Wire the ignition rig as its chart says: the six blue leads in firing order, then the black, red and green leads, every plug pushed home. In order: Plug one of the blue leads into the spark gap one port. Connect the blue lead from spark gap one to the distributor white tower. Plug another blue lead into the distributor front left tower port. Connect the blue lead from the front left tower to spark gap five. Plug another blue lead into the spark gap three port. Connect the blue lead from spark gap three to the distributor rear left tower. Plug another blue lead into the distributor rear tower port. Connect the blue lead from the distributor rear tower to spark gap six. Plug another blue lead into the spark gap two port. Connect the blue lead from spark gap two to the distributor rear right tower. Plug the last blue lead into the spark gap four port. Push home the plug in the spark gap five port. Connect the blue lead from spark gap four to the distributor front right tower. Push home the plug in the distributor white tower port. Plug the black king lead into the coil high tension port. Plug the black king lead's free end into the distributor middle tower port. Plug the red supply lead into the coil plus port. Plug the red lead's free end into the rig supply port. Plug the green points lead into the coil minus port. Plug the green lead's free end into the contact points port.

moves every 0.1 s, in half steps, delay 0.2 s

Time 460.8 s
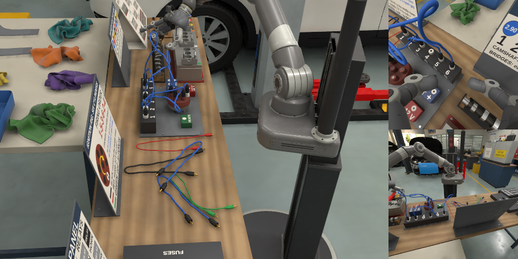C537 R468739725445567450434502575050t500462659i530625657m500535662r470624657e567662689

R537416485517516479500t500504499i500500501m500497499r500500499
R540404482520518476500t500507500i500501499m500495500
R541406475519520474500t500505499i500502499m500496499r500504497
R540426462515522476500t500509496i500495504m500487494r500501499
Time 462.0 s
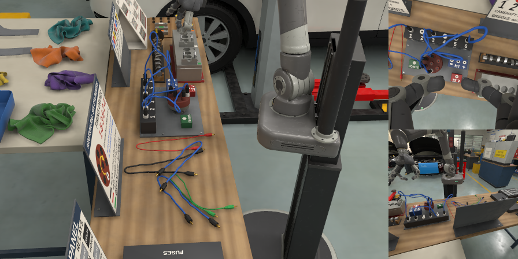C537 R490707696469595495481499598026t500474658i530624657m500524660r470624657e579621634

R525490419501530478500
R525490419499530478500
R525490419498530477500
R525490419496530476500
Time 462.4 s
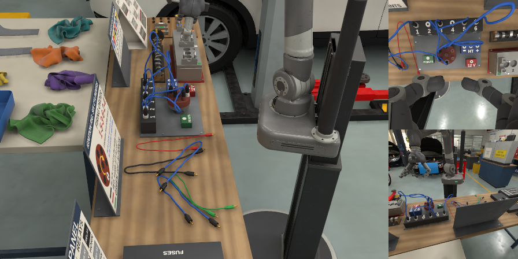C537 R496705678485599503505497600027t500474658i530624657m500524660r470624657e584618620

R523492420496530476500
R517498420495530478500
R510504419494532483500
R499514419493534485500
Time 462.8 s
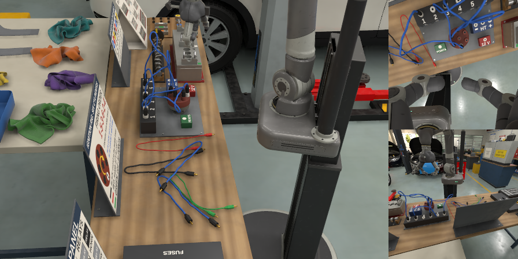C537 R502703661502600503528496596027t500474658i530624657m500524660r470624657e587618614

R491522421494534487500
R485526423494534487500
R485526423493536490500
R485524423493536490500
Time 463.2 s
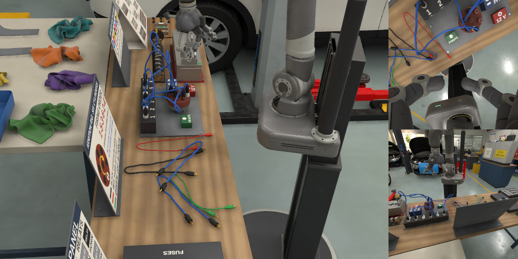C537 R502707643512599498551495586027t500474658i530624657m500524660r470624657e586618614

R485524423492536493500
R485526423492536493500
R486526425492536493500
R486526425490534493500
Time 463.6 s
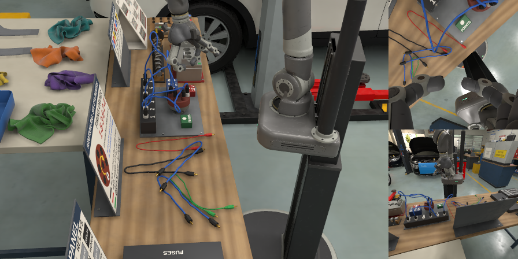C537 R499712626517598490573494568027t500474658i530624657m500524660r470624657e581618617

R486524425491534495500
R486524425491536495500e487504510
R488524424489536496500e489504509
R489526426489536496500
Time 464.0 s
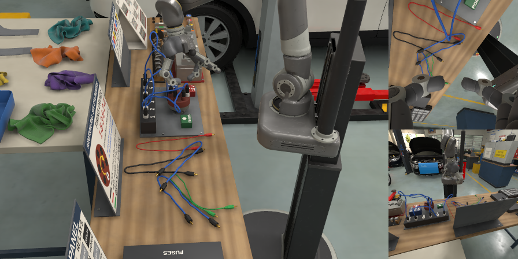C537 R496718609519596480588493547027t500474658i530624657m500524660r470625657e576619618

R488526424490536498500
R488526424490538498500
R487528427488536499500
R484536430489536500500
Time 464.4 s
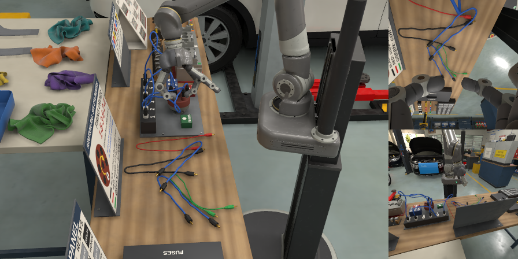C537 R493724591515594468597491521027t500474658i530625657m500524660r470625657e574620619

R482548431489536500500
R478562431487534501500
R474572437488534503500
R476570447490530502500
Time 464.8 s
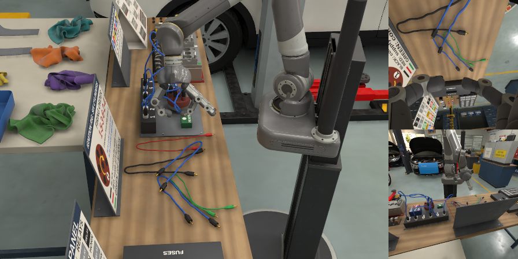C537 R490733575507591458599490494027t500474658i530625657m500524660r470625657e570621619

R481562452491526504500
R480560454492526506500e464512483
R478568451494528505500e457514469
R480576450494526505500e447522475
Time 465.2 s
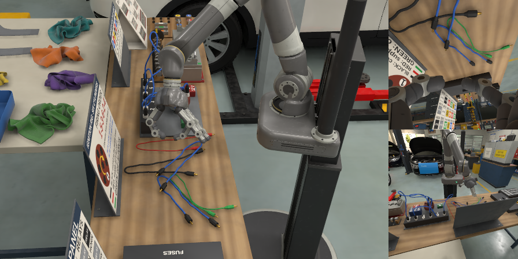C537 R485748563497587451596489474027t500474658i530625657m500524660r470625657e560624621

R485578467495520504500e444526483
R492570486497512503500e450526487
R496550495e464520494
R498530501e479512498
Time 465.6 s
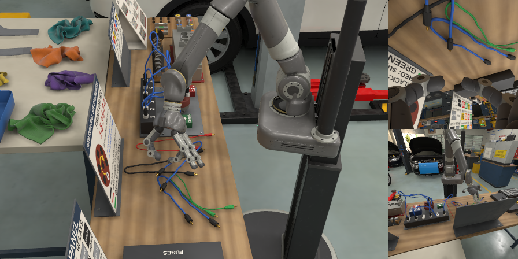C537 R481764554487585449590488458027t500474658i530625657m500524660r470625657e549629616

R499512503
hold
hold
R500514500495500502500
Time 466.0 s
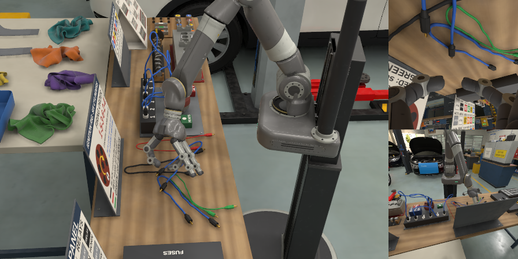C537 R480770553486585449590489457027t500474658i530625657m500524660r470625657e543632615

R503528501490500507500
R502538504484500509500e457538570
R502540504483498510500e450552584
R503544501483498510500e447568603
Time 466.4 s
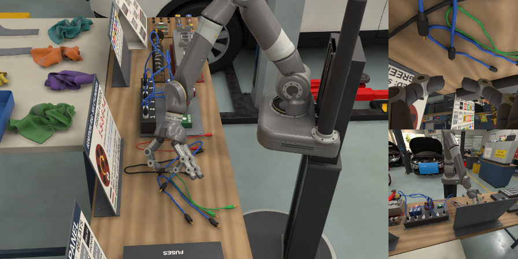C537 R481774553483582445590490458027t500474658i530625657m500524660r470625657e539634620

R503546501482500508500e450582608
R503548501484500507500e456582588
R503540501e468558547
R502532499e478532514
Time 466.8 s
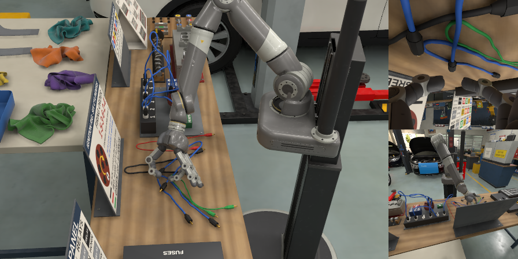C537 R481784553479573435591490460027t500474658i530625657m500524660r470625657e528648639

R500520500e487514499
R501510502e494506496
R501504502e497502497
Re499500498
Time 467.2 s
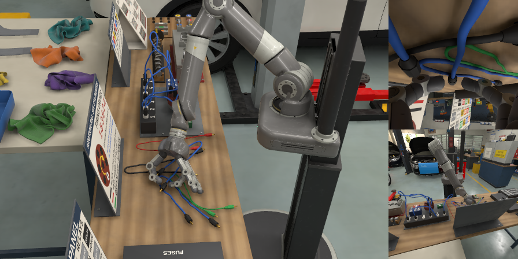C537 R481790553478571433591491460027t500474658i530625657m500524660r470625657e523657645

hold
hold
Rt500505500m500497500
Rt500506500m500495500
Rt500506500m500495500
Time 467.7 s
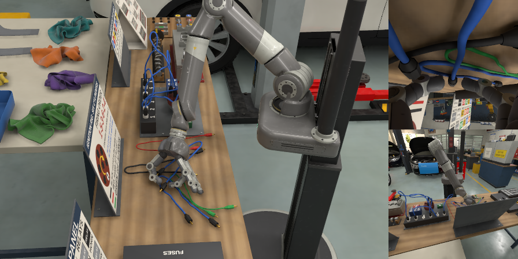C537 R481790553478571433591491460027t500474658i530625657m500524660r470625657e523657645

Rt500504500m500495500
Rt500503500m500495500
Rm500495500
Rt500503500m500495500
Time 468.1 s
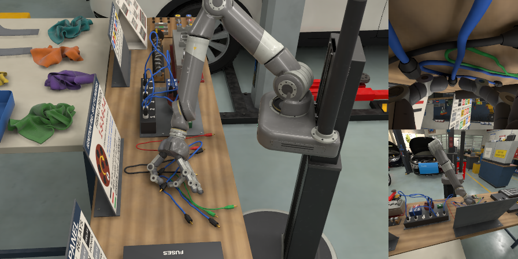C537 R481790553478571433591491460016t500479658i530625657m500518660r470625657e523657645

Rt500501499m500497498
Rt500506496i500497503m500489494r500495505
Rt500511493i500493506m500482488r500493506
Rt500513492i500491508m500480487r500493506
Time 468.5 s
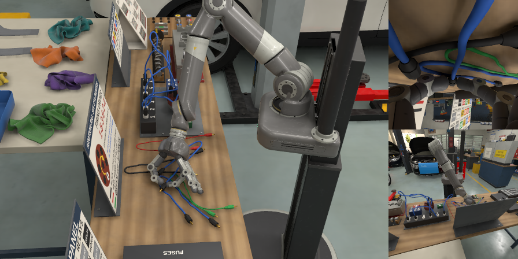C537 R481790553478571433591491460012t500480658i530625657m500515660r470625657e523657645

R500496500t500514492i500492507m500478487r500492506
R500490500t500515492i500492506m500477486r500492506
R498484501i500491506r500492506
R498478501i500493505m500476485r500492505
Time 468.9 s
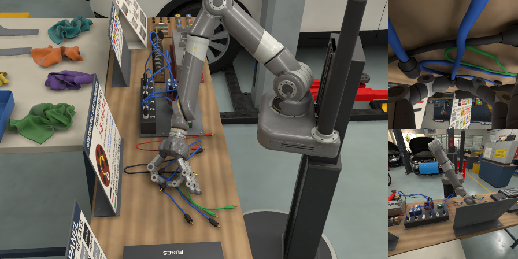C537 R481790553478571433591491460009t500482657i530617664m500514659r470616664e523657645

R498476501i500493505r500492505
R500478500i500493504r500492505e513490510
R500488500i500497502r500492505
hold
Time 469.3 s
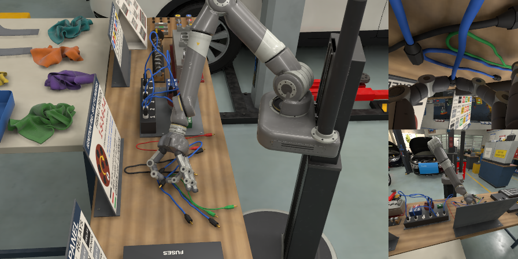C537 R481785553478571433591491460009t500482658i530608670m500514660r470606671e526654646

R499498498498500501500i500498501
Ri500499500r500499500
R502500499
Ri500498501r500499500
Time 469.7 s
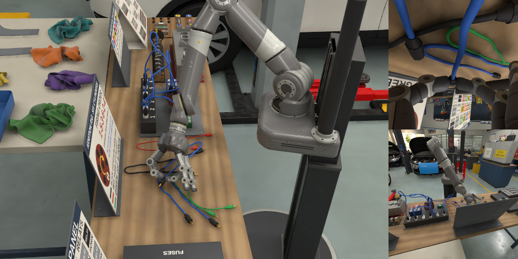C537 R481784553478571433591491460009t500482658i530604673m500514660r470600675e527654647

Ri500496502r500497501
R500498500
R504486498503496501500r500496501
R508468499505492502500i500497501
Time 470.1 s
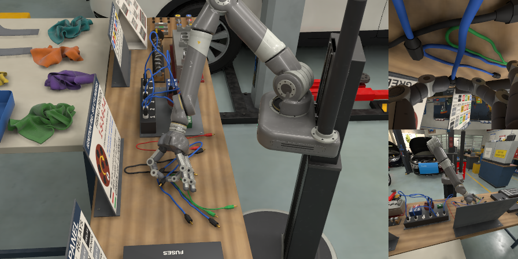C537 R481784553478571433591491460009t500482658i530601674m500514660r470598675e527654647

R512450497508486503500
R517438494511482504500i500497501e556420424
R521428493511478506500i500497501
R525420497513474505500
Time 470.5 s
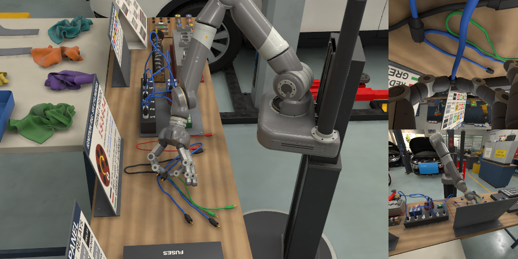C537 R483776553481573434594494467009t500482658i530598675m500514660r470594676e532646642

R529418500512468503500
R529424502512464501500
R530432508513464499500
R531434510513462499500
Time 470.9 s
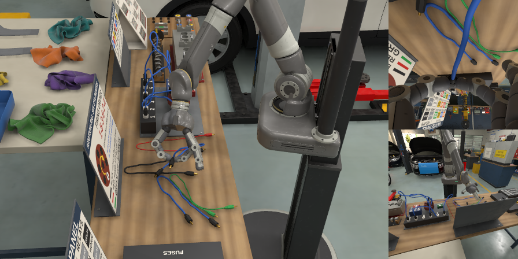C537 R489759552492578438599501487009t500482658i530595676m500514660r470594676e549629625

R531436510513462499500
R529442511511462500500
R529450516511462500500
R529460520509462500500
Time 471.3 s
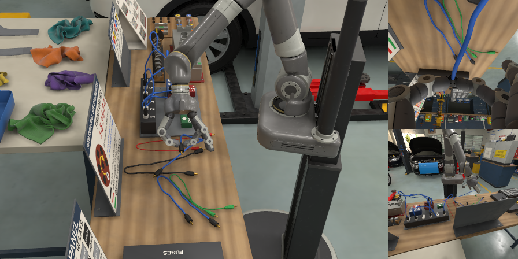C537 R496745555507584446599501515009t500482658i530595676m500514660r470594676e562623617

R526468523509460500500
R527474525510460502500
R527476525508462503500
R528476527508462503500
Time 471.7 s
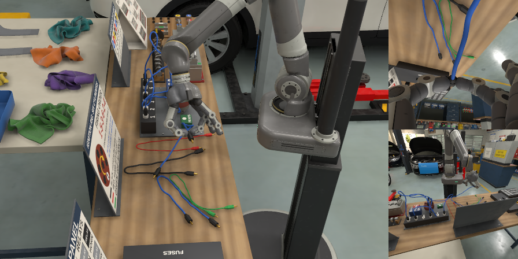C537 R503737560520588457591500542009t500482658i530595676m500514660r470594676e567621615

R528476527506460504500
R526476528506462504500
R528476527507462506500
R528476527507462506500
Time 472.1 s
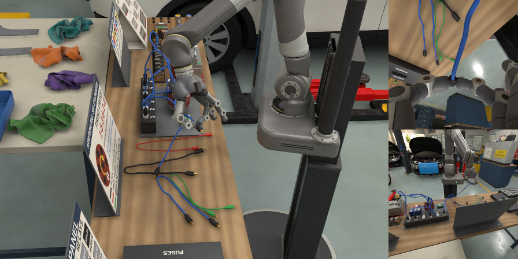C537 R509732566527591468575501566009t500482658i530595676m500514660r470594676e572620614

R528478527507462506500
R521480528505460506500
R513482529505460506500
R503486531505462506500
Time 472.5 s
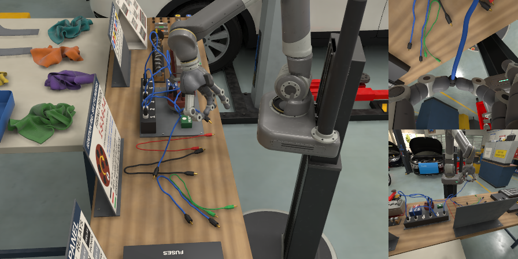C537 R515727573529594481554500584009t500482658i530595676m500514660r470594676e579619611

R497490532504464509500
R493492534504464509500
R493492534504462509500
R492492532502462510500
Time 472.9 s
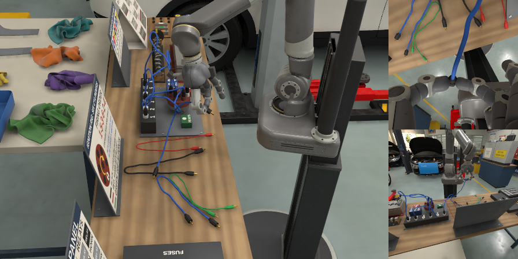C537 R515724580526596492528501596009t500482658i530595676m500514660r470594676e584618610

R493492534500464511500
R493492534500464511500
R493492534500464511500
R493492534500464511500
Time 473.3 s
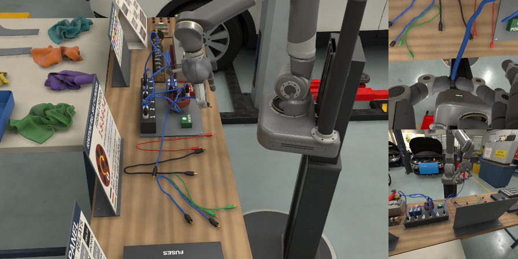C537 R513722588520598499499501600009t500482658i530595676m500514660r470594676e588618608

R494490536500464509500
R494490536498464510500
R491492535498464510500
R494492536498464510500e527502486
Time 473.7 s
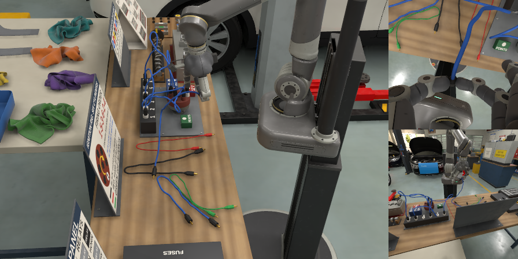C537 R512720595512599503471500596009t500482658i530595676m500514660r470594676e594618607

R494492536496464511500
R492492536495464509500
R490492535495464509500
R480496538493464510500
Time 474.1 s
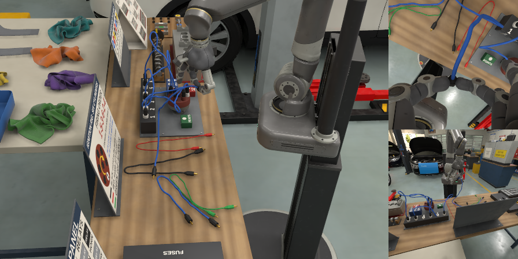C537 R510719603504600502446500584009t500482658i530595676m500514660r470594676e600618604

R471498539490466511500
R460502542488466512500
R453502543488466512500
R451504542487466510500
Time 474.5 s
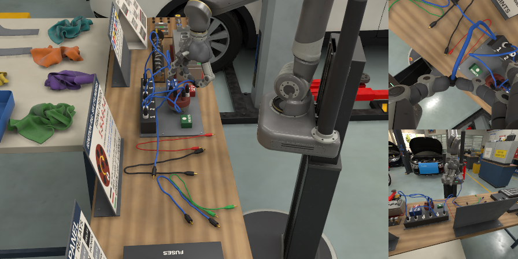C537 R504718611496600496425500566009t500482658i530595676m500514660r470594676e601618605

R448504541484468509500
R447504543484468509500
R447504543484466509500
R449504543484466507500
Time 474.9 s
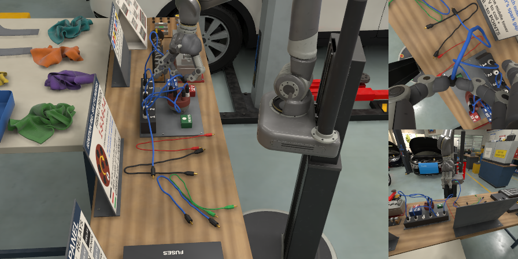C537 R493719620492598483410501545009t500482658i530595676m500514660r470594676e591617611

R449506543483468506500
R447510543481468506500
R445520544480470505500
R447540548476474504500
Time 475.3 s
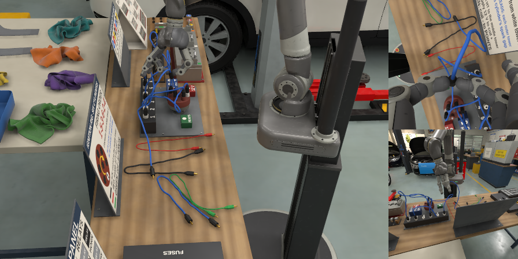C537 R482720629494595469402501520009t500482658i530595676m500514660r470594676e576619620

R448560550474476505500
R449570552474478505500
R451572548473482503500e408576578
R454572545474484501500e413586574
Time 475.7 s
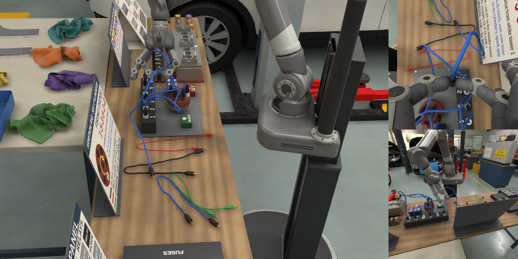C537 R470730639500587451400499499009t500482658i530595676m500514660r470594676e556628635

R455570542477484502500
R461568540478486501500
R467570534480488500500m500475484
R477556521487492501500
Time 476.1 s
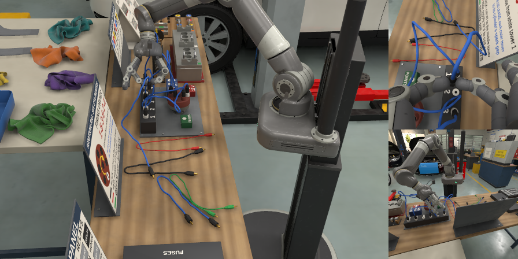C537 R460745649507577436401498486009t500482658i530595676m500514660r470594676e536647652

R489528509496496500500
Rt500516491
hold
hold
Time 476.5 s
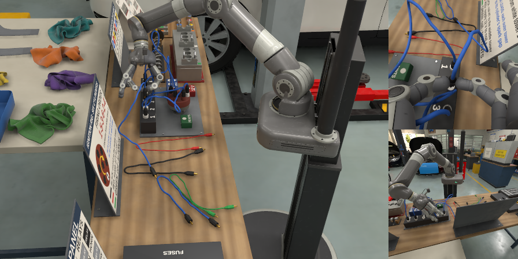C537 R456754653512571431402497480009t500482658i530595676m500514660r470594676e528663661

hold
R500518500498500501500
R498536501
R496534502
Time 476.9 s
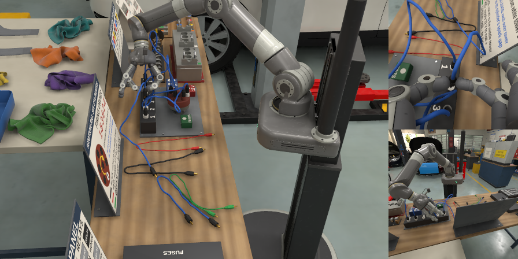C537 R456755653511571431402497480008t500482658i530595676m500514660r470594676e528663661

R498520501
hold
R500502500498498501500
hold
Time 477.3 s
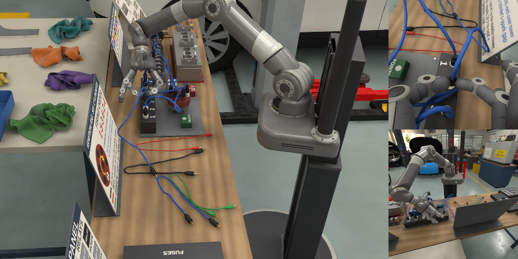C537 R455761653511571430402497480008t500482658i530595676m500514660r470594676e526666662

R500500500
R501500497500500500500
R501502497502500499500
R500504496508500499500
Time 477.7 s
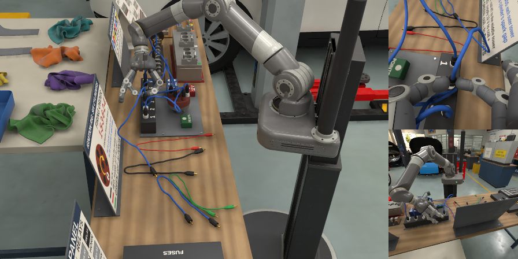C537 R455761653512570430402496480008t500482658i530595676m500514660r470594676e526667662

R500508496514500498500
R501510493516500497500
R501512493514500498500
R500510496509500500500
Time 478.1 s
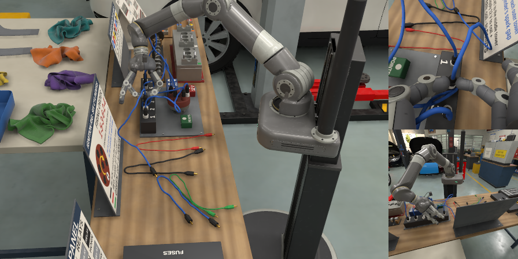C537 R456762652512575435402499480008t500482658i530595676m500514660r470594676e526664660

hold
R500502500
R500502500
hold
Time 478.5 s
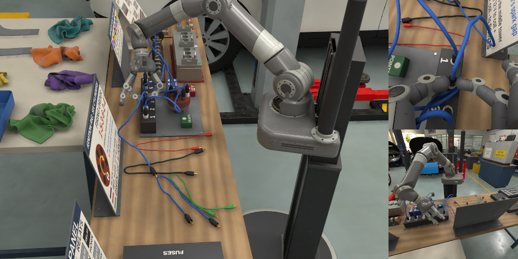C537 R456764651512579440402500480008t500482658i530595676m500514660r470594676e526662657

hold
R500502500
R501506502
R501508502
R500510500
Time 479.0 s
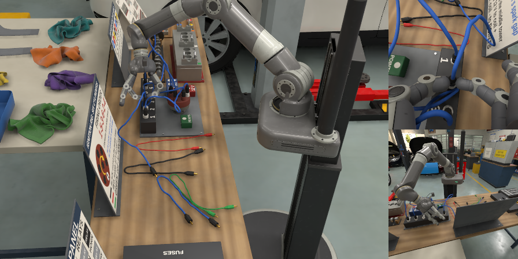C537 R456764651512579440402500480008t500482658i530595676m500514660r470594676e526662657

R499510498
R499510498
hold
hold
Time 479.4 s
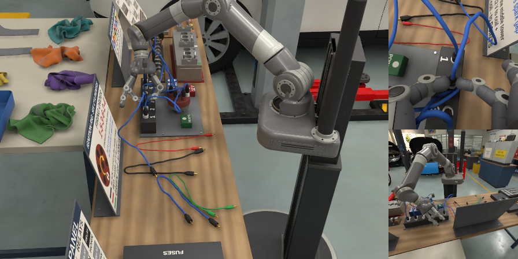C537 R456766652512579440402500480008t500482658i530595676m500514660r470594676e525663657

R499506503
R499508507
hold
hold
